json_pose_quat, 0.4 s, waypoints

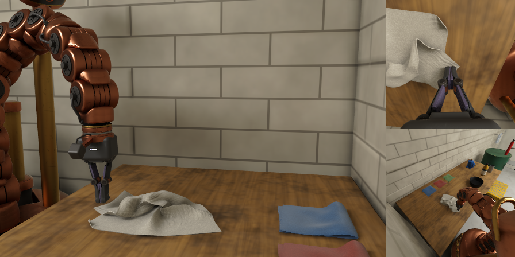R 353 218 31, 3 3 -100, -66 -75 -4, 0. Camera 1121 -24 297, -84 52 -15, 53 85 0
{"arm": {"position": [0.353, 0.218, 0.031], "rotation": [0.017, -0.936, 0.352, -0.008], "gripper": 0.000}}

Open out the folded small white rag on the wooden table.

{"arm": {"position": [0.348, 0.213, 0.037], "rotation": [0.009, -0.936, 0.352, -0.002], "gripper": 0.028}}
